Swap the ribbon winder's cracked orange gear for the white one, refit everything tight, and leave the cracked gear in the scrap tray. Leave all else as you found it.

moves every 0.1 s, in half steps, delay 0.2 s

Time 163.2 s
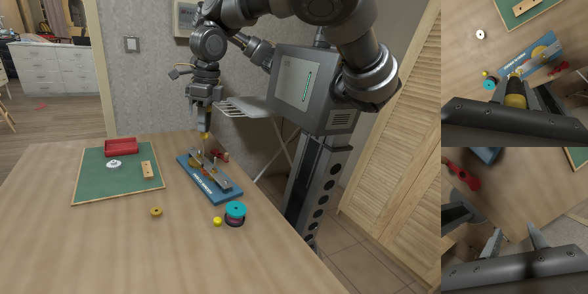C528 R483586484500600500400500506052e482488539 L494562393500600500524500597029e542479356

L501500498500500500500
hold
B500500503
B500500511
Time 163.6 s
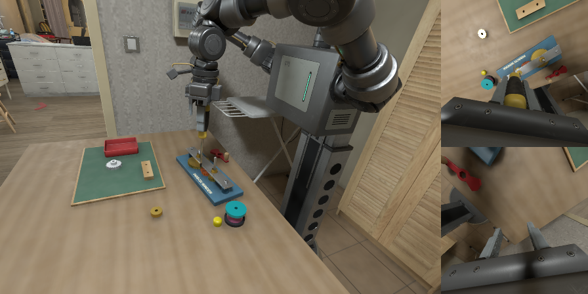C528 R483586484500600500400500506052e482488539 L493562394500600500522500598029e542479357

B500500525
L502498497 B500500540
R502498494501500498500 B500500552
L503500495 B500500561
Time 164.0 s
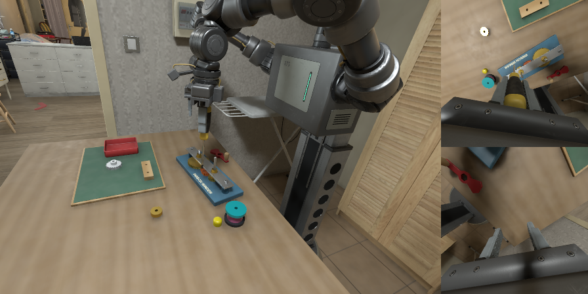C528 R482586479500600499400500501052e478488531 L497562389500600500518500598029e549479353

B500500569
L503500500 B500500575
L503498500 B500500578
B500500578
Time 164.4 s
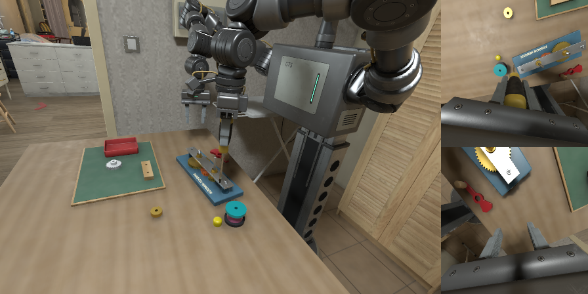C528 R483586455500600500401500483052e469488505 L514562370500600500499500600029e573479344

B500500578
B500500574
B500500566
B500500557
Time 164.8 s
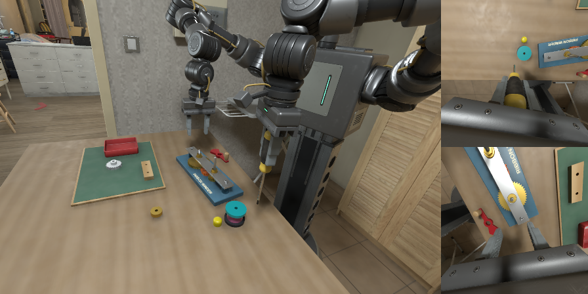C528 R489586428500600500408500461052e465488473 L539562351500600500477500597029e602479340

L498498503 B500500547
B500500536
R499500502 B500500522
R498500503 L496500502
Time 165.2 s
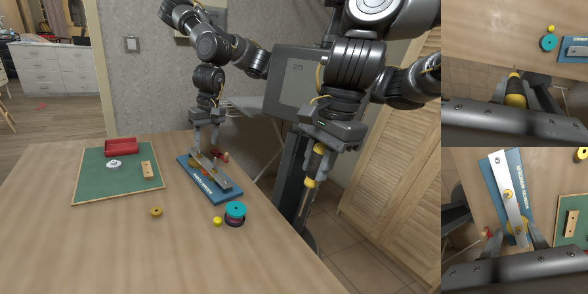C528 R497586410500600500415500447052e465488453 L559562343500600500462500592029e621479341

hold
hold
hold
hold
